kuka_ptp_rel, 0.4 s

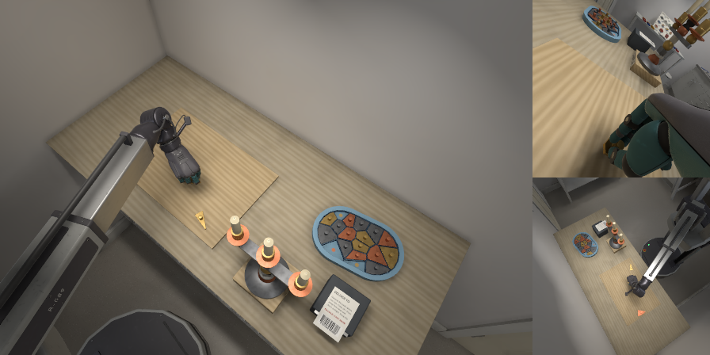R joints -32 84 233 -31 -104 123, 661 262 54, 0 0 -100, -6 -100 0, 5, tips 15 37 122, 24 53 121, 6 60 123, -8 30 73, -18 31 65. Torso joints 695. Base. Camera 486 -277 971, 33 36 -87, 74 -68 1

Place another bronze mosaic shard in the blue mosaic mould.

PTP_REL {A1 1.09, A2 4.51, A3 1.4, A4 -4.02, A5 3.44, A6 -14.03}
GRIP(0.0)
